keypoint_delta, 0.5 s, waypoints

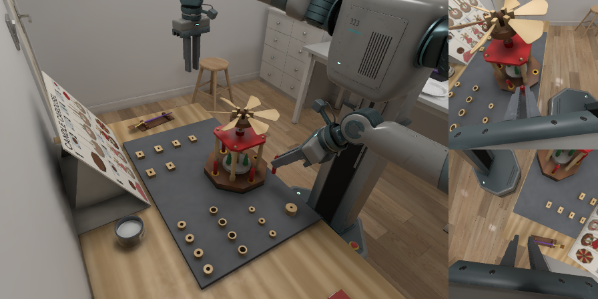R -95 398 978, -1 100 0, -68 -1 -73, 25. L 185 512 600, -51 77 39, 62 1 79, 11. Base. Camera 622, 4 62 78, 100 -6 0

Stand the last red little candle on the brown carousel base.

R499501501 L477508605475499472494499486 B500500500
